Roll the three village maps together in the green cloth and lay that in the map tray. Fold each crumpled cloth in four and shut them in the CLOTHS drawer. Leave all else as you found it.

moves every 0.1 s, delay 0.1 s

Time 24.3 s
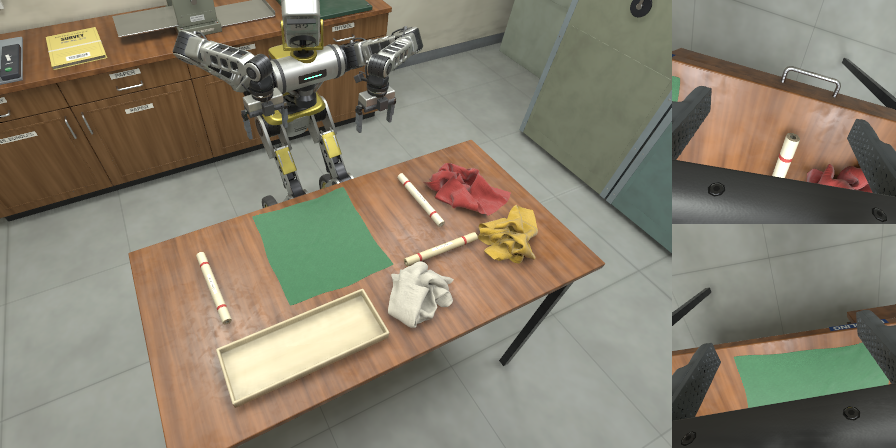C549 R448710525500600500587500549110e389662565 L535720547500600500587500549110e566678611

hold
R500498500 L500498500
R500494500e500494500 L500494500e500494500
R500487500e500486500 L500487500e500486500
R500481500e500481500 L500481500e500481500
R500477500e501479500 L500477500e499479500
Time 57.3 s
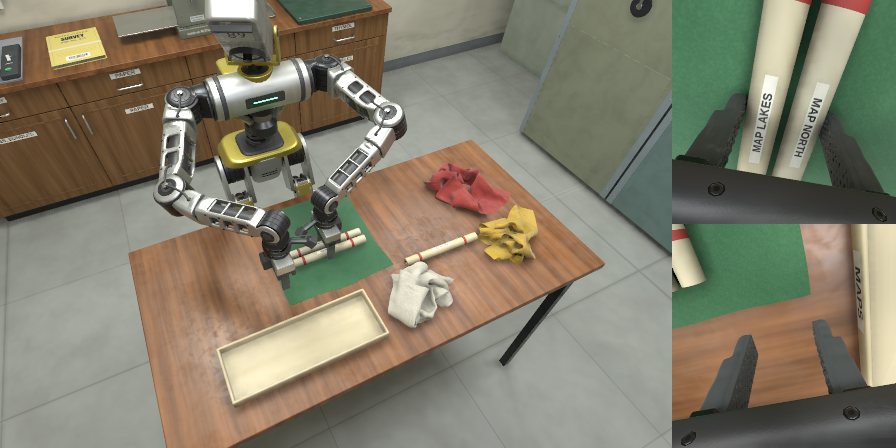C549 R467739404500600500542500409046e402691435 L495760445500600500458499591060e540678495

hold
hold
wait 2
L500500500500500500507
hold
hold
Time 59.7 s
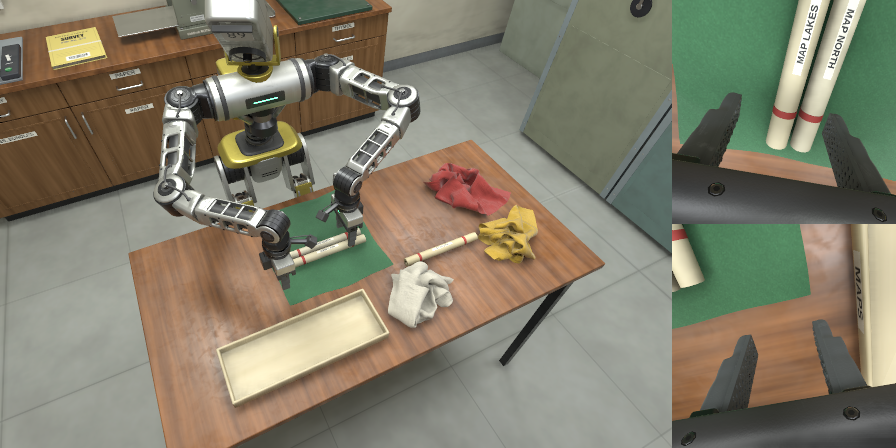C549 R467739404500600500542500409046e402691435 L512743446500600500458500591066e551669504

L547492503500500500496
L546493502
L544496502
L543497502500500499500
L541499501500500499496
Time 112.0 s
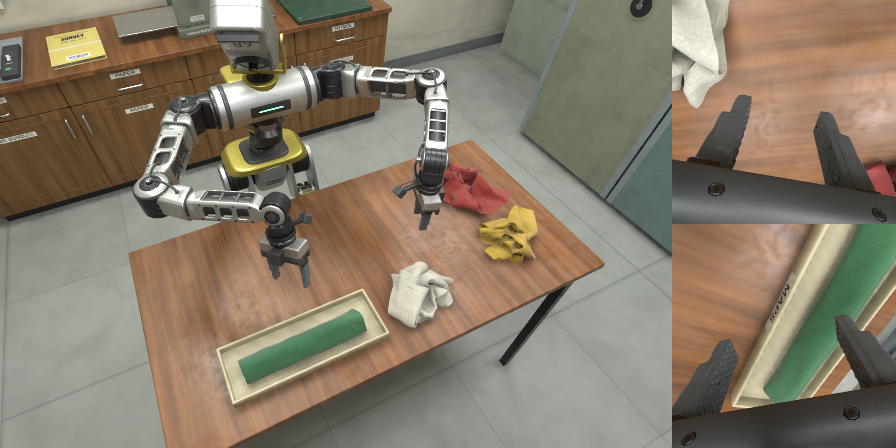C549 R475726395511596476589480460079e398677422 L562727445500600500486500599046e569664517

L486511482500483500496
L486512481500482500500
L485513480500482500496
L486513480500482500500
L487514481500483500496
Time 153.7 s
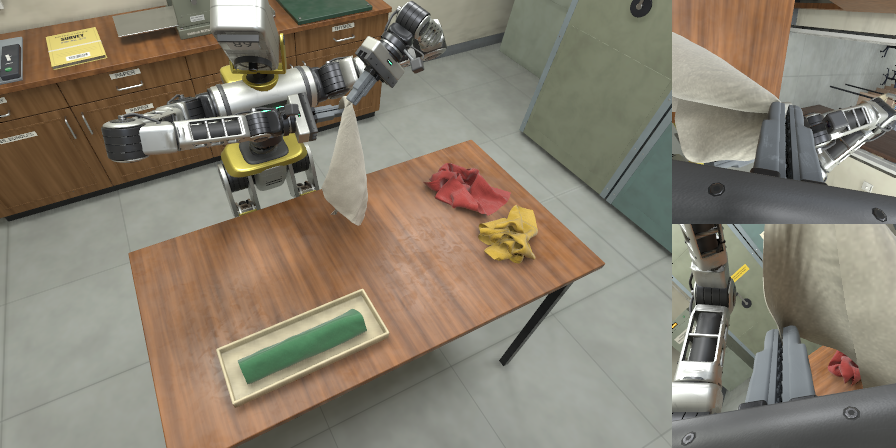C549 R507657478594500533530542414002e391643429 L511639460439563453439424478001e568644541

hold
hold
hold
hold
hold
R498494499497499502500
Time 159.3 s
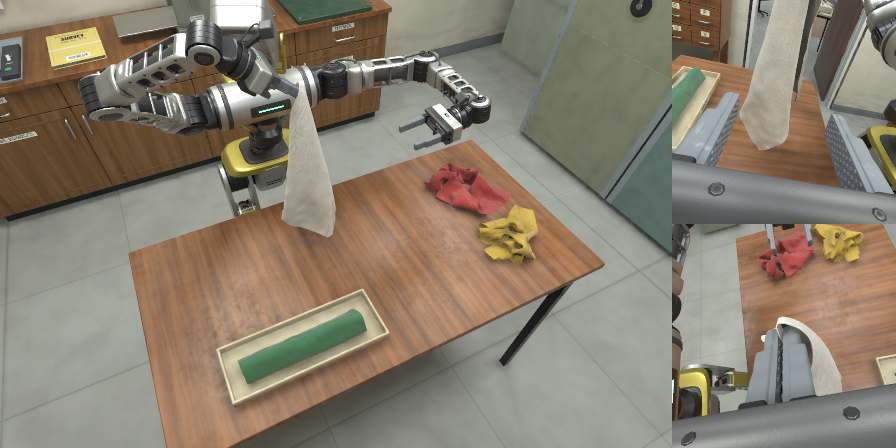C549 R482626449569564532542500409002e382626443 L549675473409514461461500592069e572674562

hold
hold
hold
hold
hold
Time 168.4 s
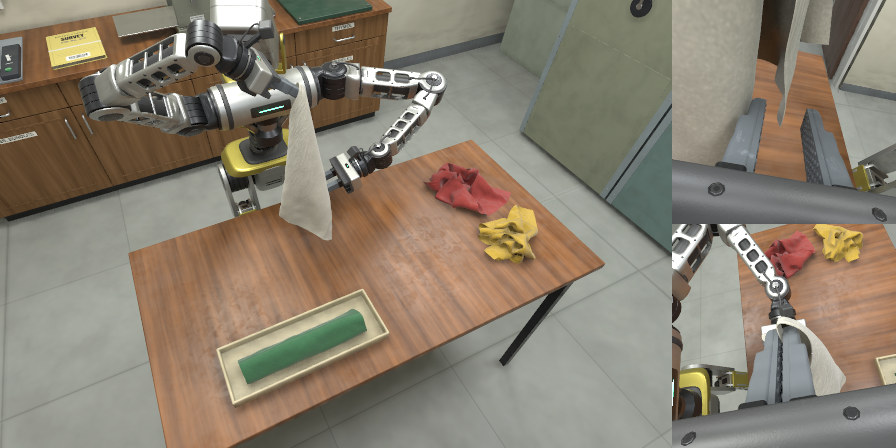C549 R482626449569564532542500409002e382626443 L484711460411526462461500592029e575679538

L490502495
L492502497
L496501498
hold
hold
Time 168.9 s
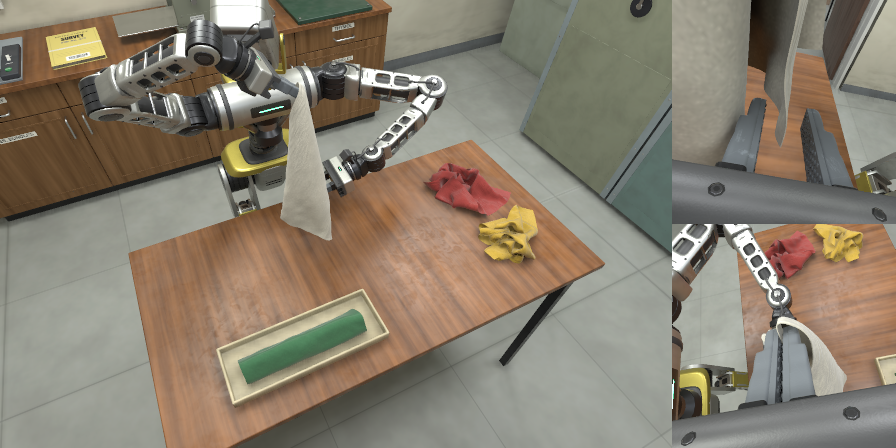C549 R482626449569564532542500409002e382626443 L480712459411526462461500592029e574679533

hold
hold
hold
hold
hold
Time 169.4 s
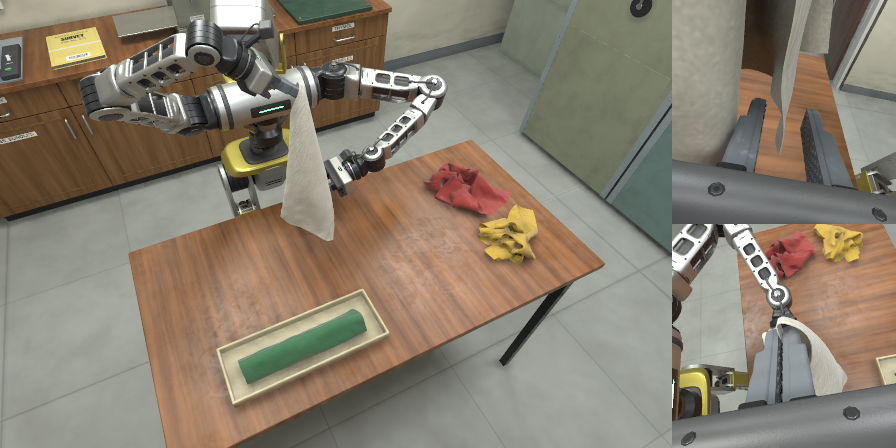C549 R482626449569564532542500409002e382626443 L480712459411526462461500592029e574679533

hold
hold
hold
hold
hold
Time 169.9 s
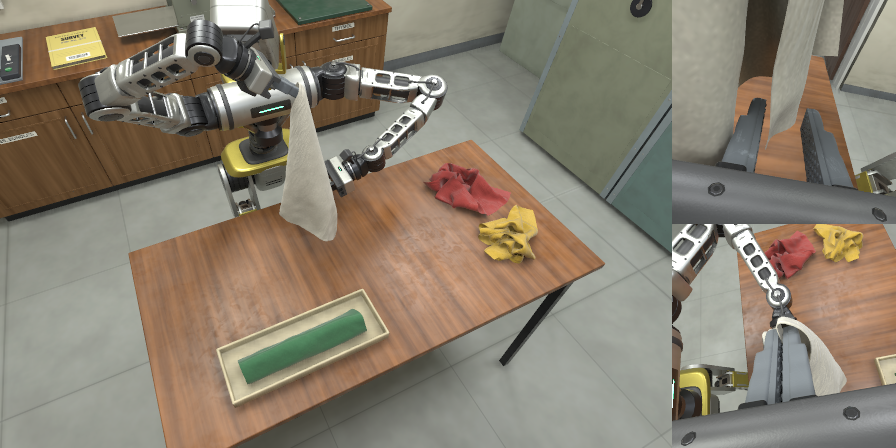C549 R482626449569564532542500409002e382626443 L480712459411526462461500592029e574679533

hold
hold
hold
hold
hold
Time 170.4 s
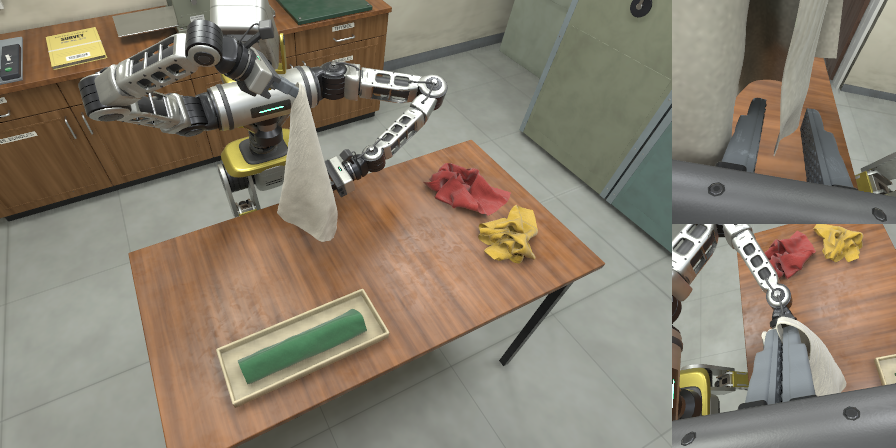C549 R482626449569564532542500409002e382626443 L480712459411526462461500592029e574679533

hold
L500500500500500500470
hold
hold
hold
hold
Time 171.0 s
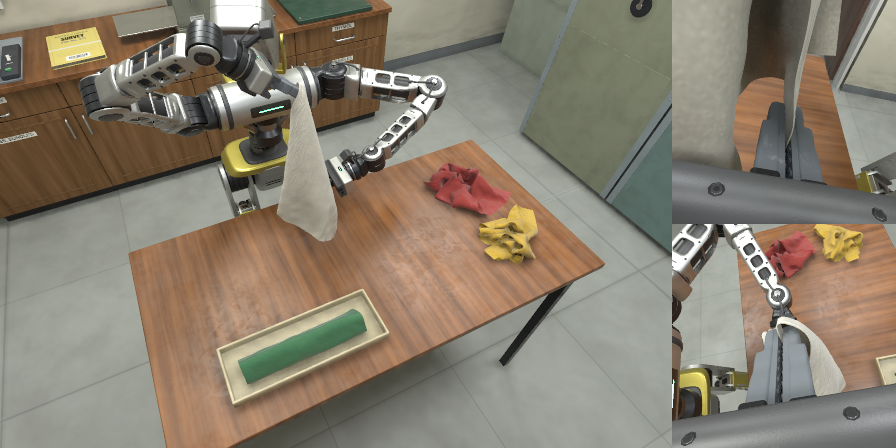C549 R482626449569564532542500409002e382626443 L480712459411526462461500592002e574679533

hold
hold
hold
hold
hold
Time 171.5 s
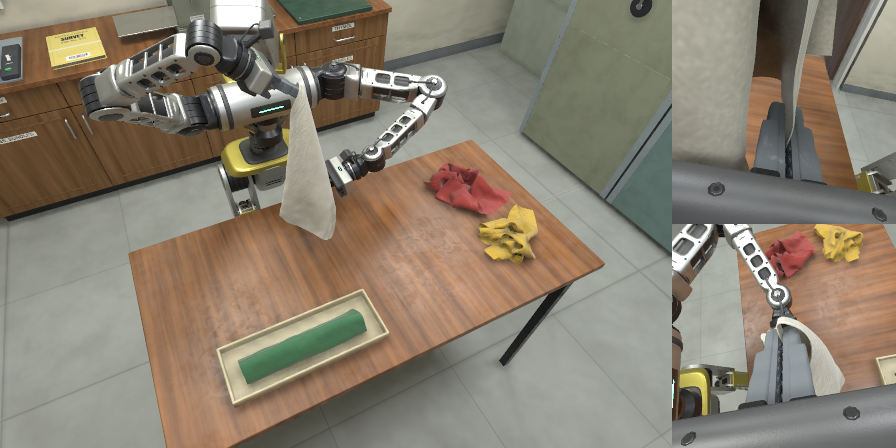C549 R482626449569564532542500409002e382626443 L480712459411526462461500592002e574679533

hold
hold
hold
hold
R497503499502502501500 L504497502501500498500
R494505499505505503500 L510494505502500496500
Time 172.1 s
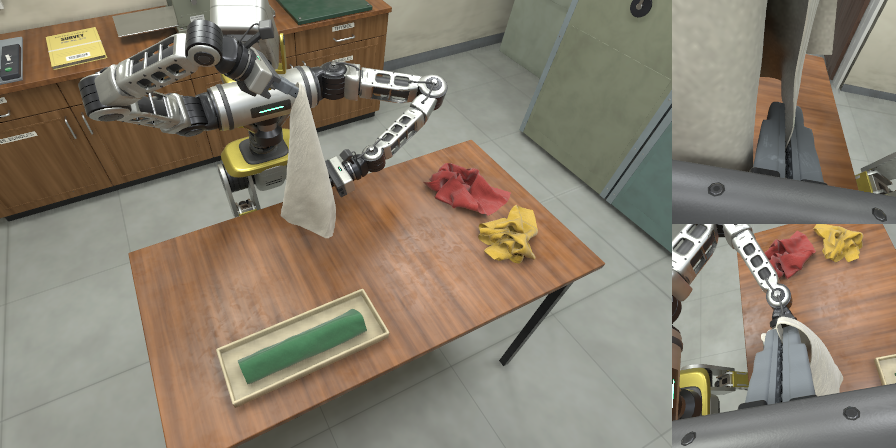C549 R482626449569564532542500409002e382626443 L480712459411526462461500592002e574679533

R491506498507508504500e490499505 L513493507503500494500
R491508498507509505500 L515492508503500493500
R489509498508509505500 L516490508503500493500
R489510497508510506500 L517490508503500493500
R488510497509511506500 L516489508503500492500
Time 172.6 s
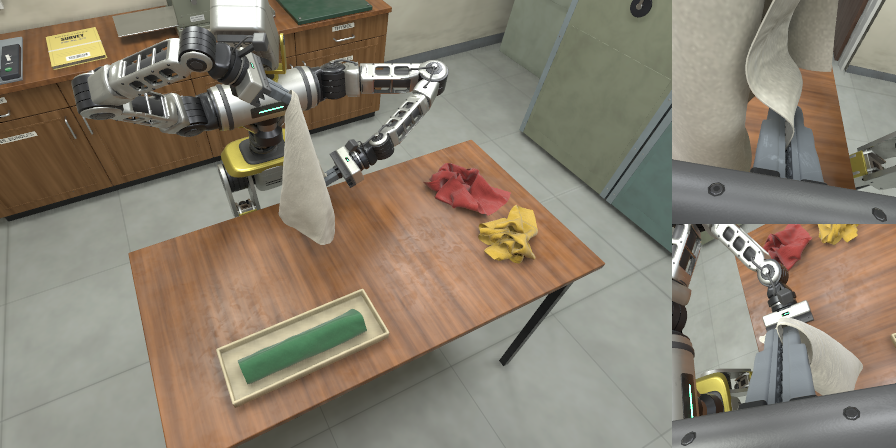C549 R477630449569566531529514405002e376627445 L488708462415537463461500592002e575670540

R488510498509510506500 L514488507503500492500
R487510497509510506500 L512487506504500493500
R487510497509511506500 L511486506504500493500
R486511497509511506500 L512483505503500493500
R485511497510512506500 L511481505503500492500
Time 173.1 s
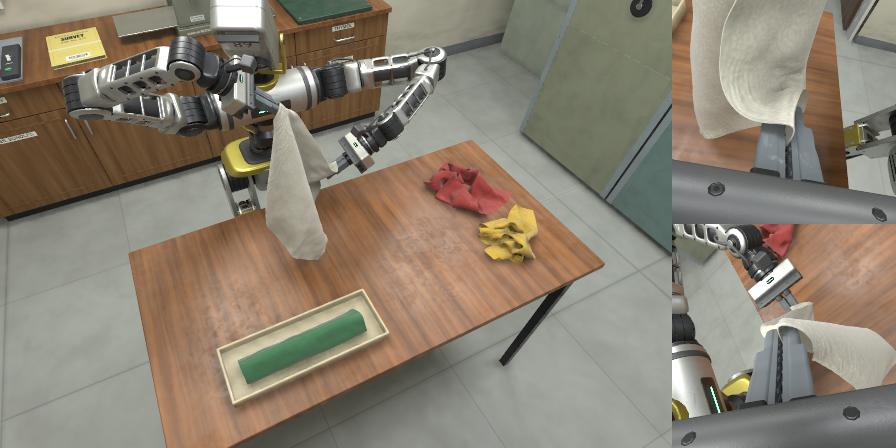C549 R471636447568568528506533406002e369628447 L495701466421552466460500592002e574663547

R484513497510512507500 L511479506504500492500e497485507
R483514497511513507500 L511477506504500492500
R483513497511513507500 L511476505504500492500
R482513496511513507500 L510476505503500492500
R482514496511513508500 L510475505503500492500
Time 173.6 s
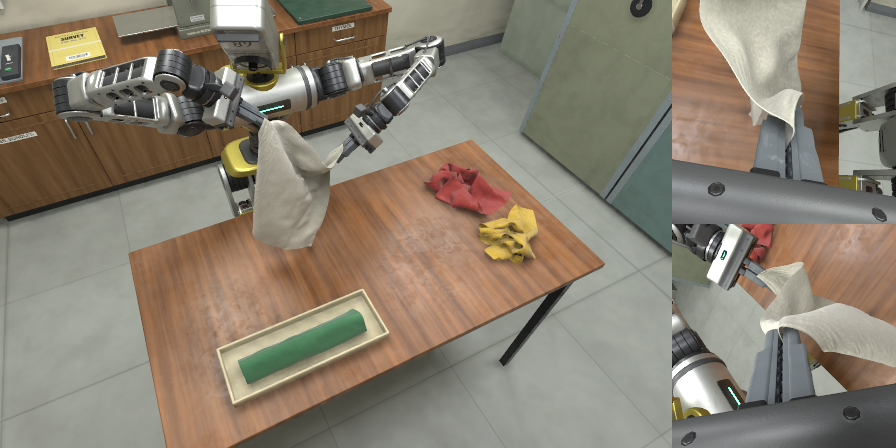C549 R462643445566571526480550416002e361632449 L502689469430565470460500591002e572656551

R482514497511513508500e487512501 L510474505504499492500
R482514497511513507500e488515499 L510475505504499492500
R483513497511513507500e488515499 L509475505503500493500
R484512497510512507500 L509476505503500493500
R484512497510511506500 L509477504503500493500
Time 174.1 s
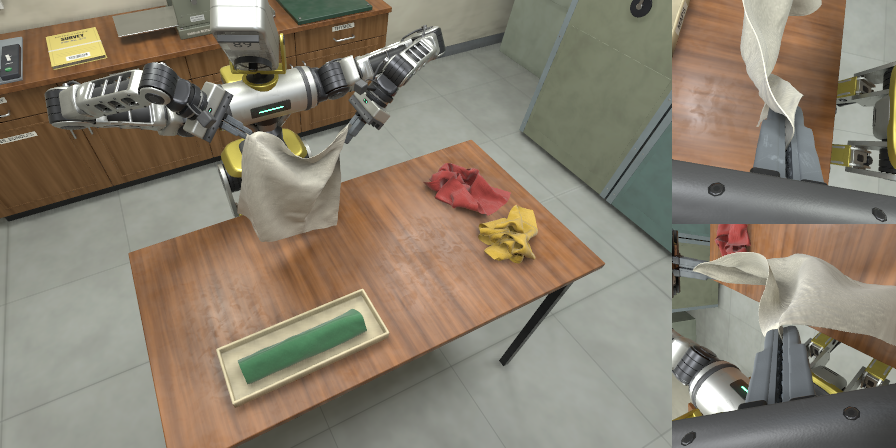C549 R452651443562574526453562437002e354638450 L508675472441576473459500591002e570649551

R485511497509511506500 L508478503503500494500e493483497
R486511498508510506500e492512500 L506480503503500494500
R488509499507508505500 L506482503502500495500
R489508498507507504500 L506484503502500496500
R492507498506507503500 L505487503502500496500
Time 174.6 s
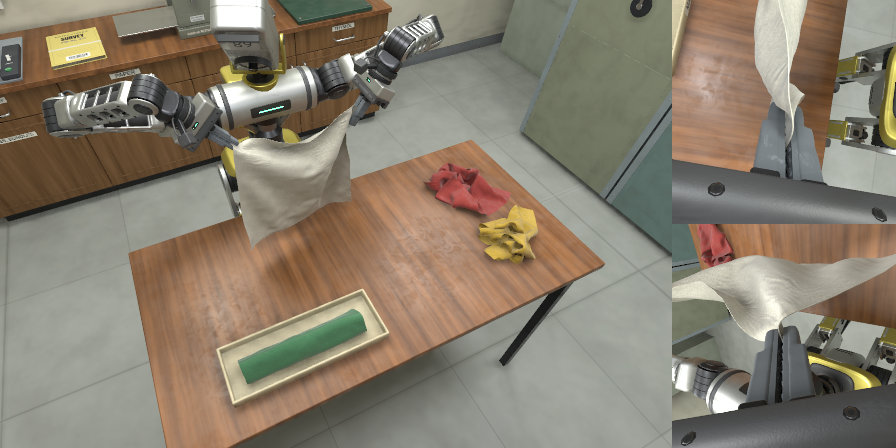C549 R444657442559576526436564458002e349644451 L512663474451584478458500591002e566641549

R494505499504505503500 L503491502501500497500
R496502500502503502500 L502495501
hold
hold
hold
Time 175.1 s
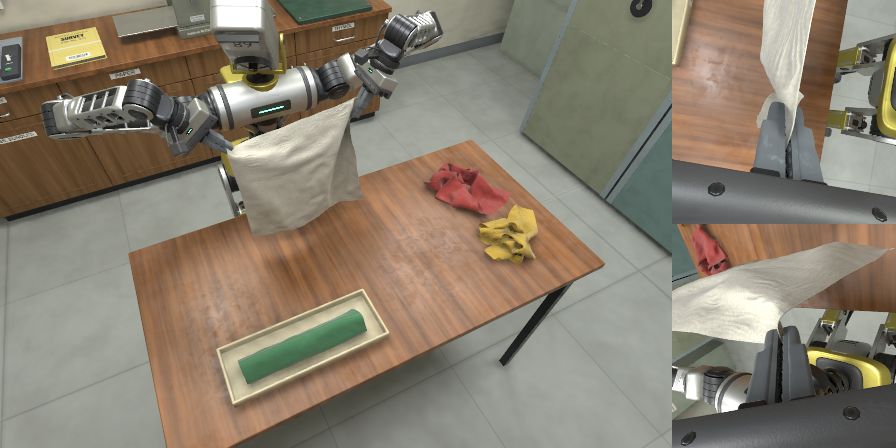C549 R441659442558577527430564468002e347646451 L514659475454586479458500591002e565639548

hold
hold
hold
hold
hold
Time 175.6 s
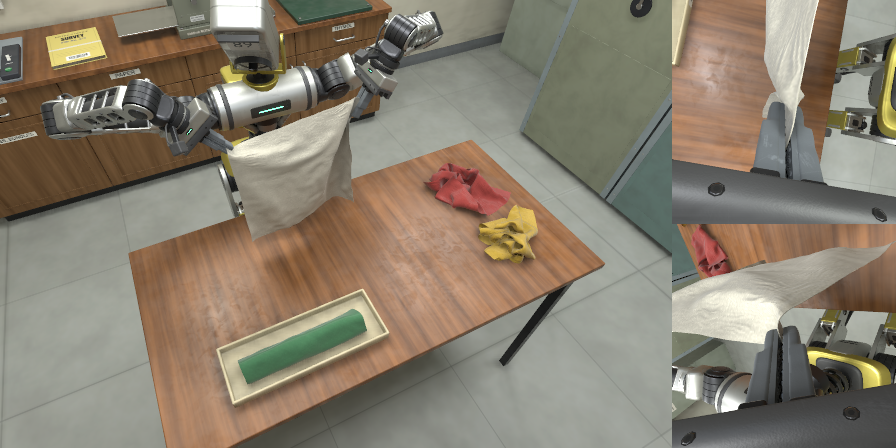C549 R441659442558577527430564468002e348646451 L513659475454586479458500591002e565639548

hold
hold
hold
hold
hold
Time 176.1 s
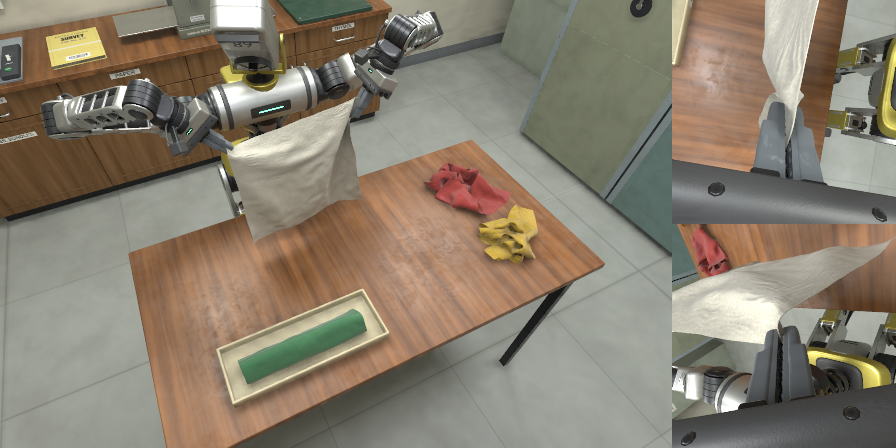C549 R441659442558577527430564468002e348646451 L513659475454586479458500591002e565639548

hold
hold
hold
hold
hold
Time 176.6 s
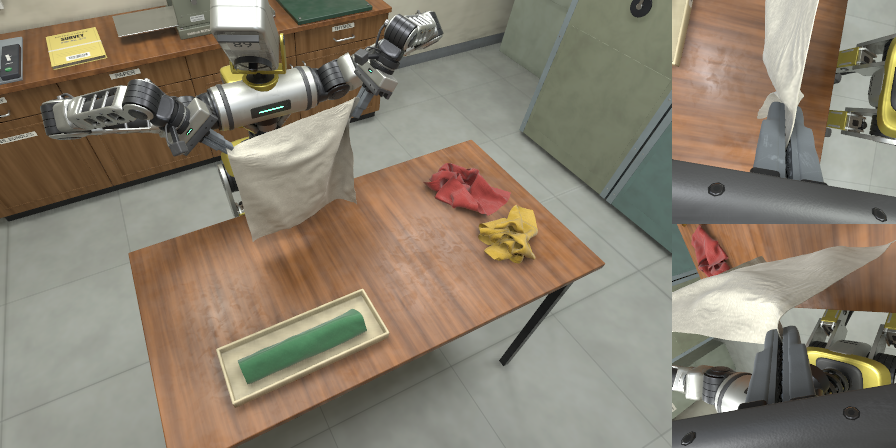C549 R441659442558577527430564468002e348646451 L513659475454586479458500591002e565639548

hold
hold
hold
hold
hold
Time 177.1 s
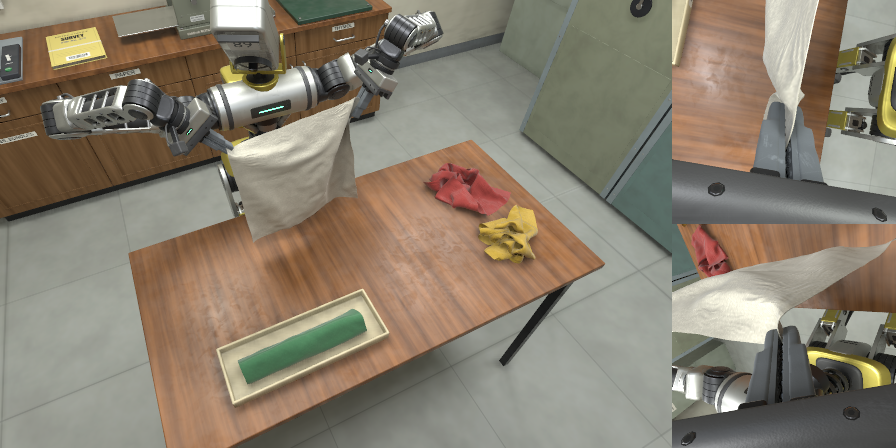C549 R441659442558577527430564468002e348646451 L513659475454586479458500591002e565639548

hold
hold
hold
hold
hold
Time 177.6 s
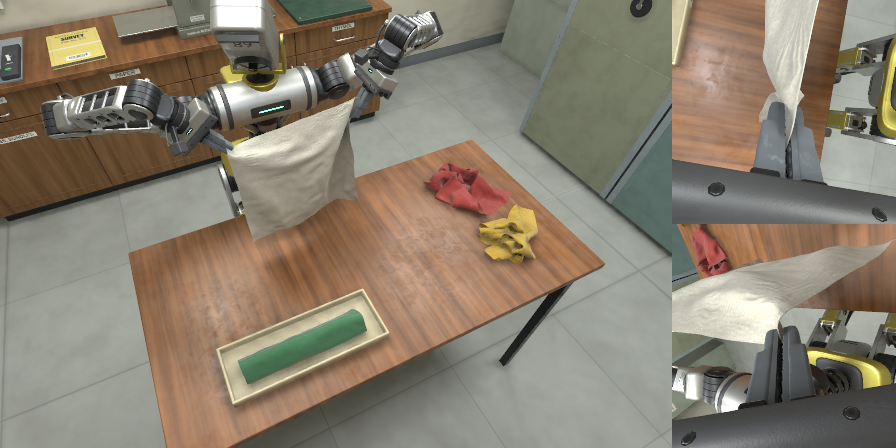C549 R441659442558577527430564468002e348646451 L513659475454586479458500591002e565639548

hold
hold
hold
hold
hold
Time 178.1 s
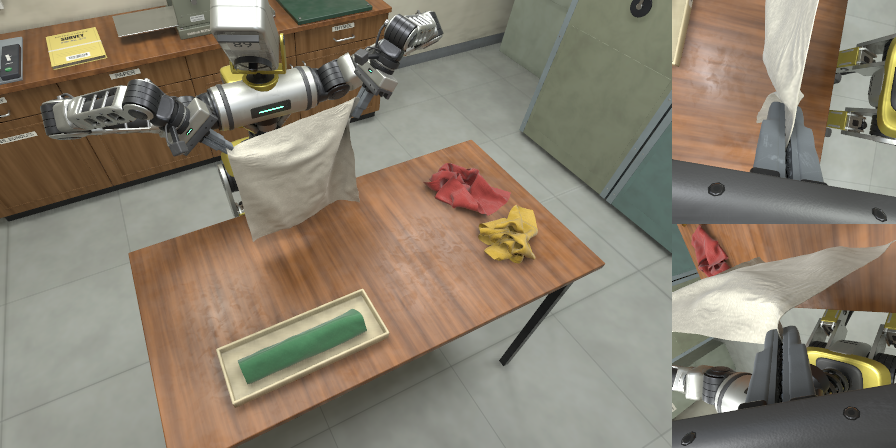C549 R441659442558577527430564468002e348646451 L513659475454586479458500591002e565639548

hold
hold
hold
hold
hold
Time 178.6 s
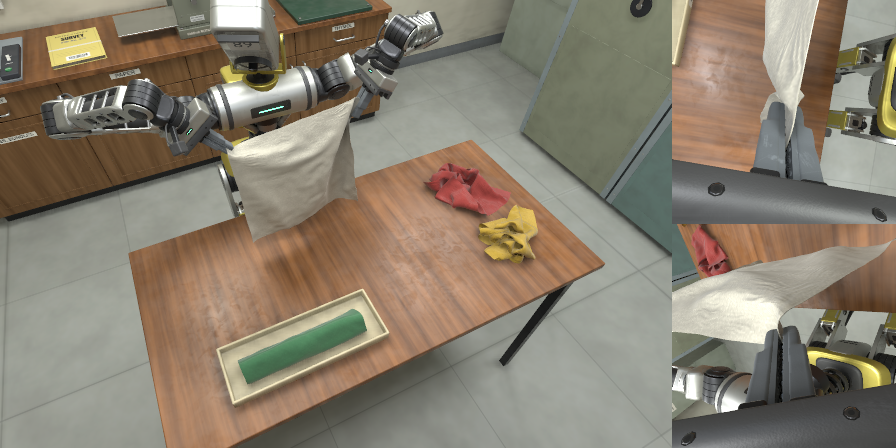C549 R441659442558577527430564468002e348646451 L513659475454586479458500591002e565639548

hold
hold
B492500500
B478500500
B468500500
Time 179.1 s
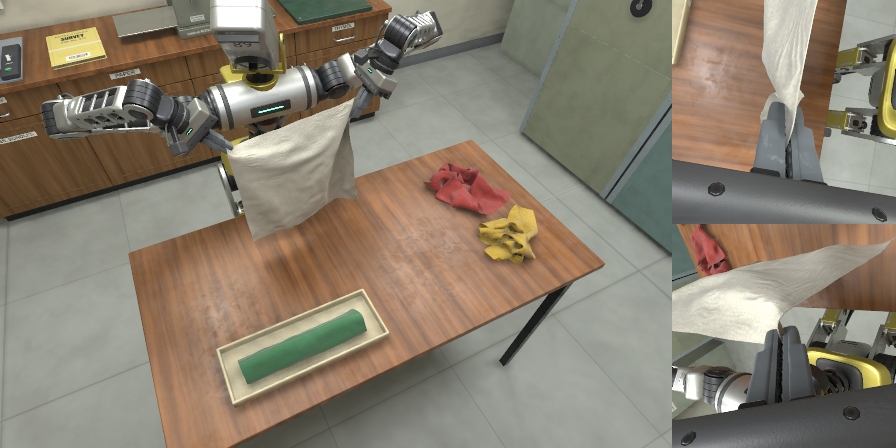C549 R440659443558577527430564468002e347646452 L513659476454586479458500591002e565639549

L498498503500499499500 B469500500
B482500500
hold
hold
hold
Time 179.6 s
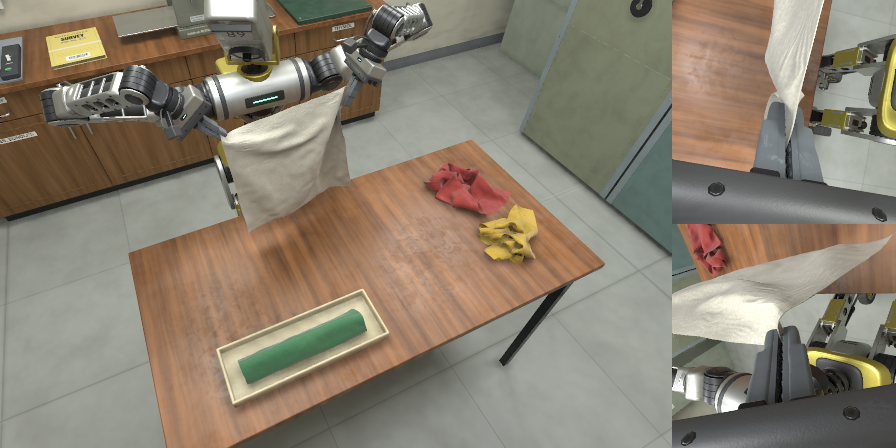C549 R435659453558577527430564468002e342646463 L508659487455587479458500591002e559638560

hold
hold
hold
hold
R500500500
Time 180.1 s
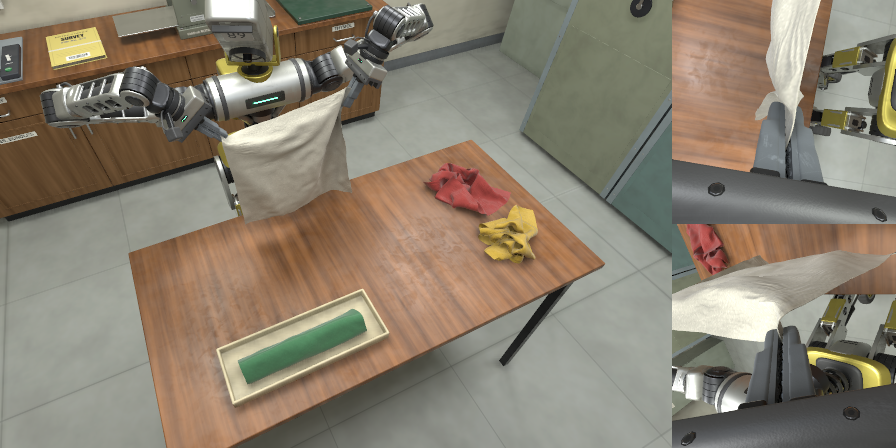C549 R436659453558577527430564468002e342646463 L508659486455587479458500591002e560638559

hold
R500500500
hold
hold
hold
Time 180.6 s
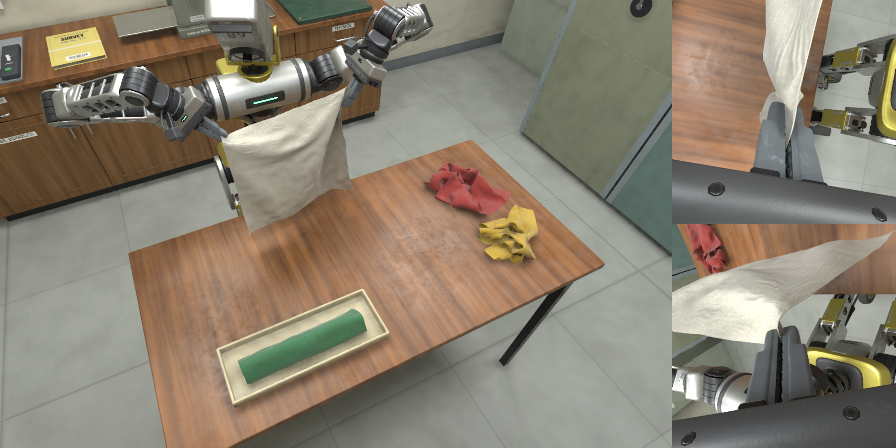C549 R436659453558577527430564468002e342646463 L508659486455587479458500591002e559638559

hold
hold
hold
hold
hold
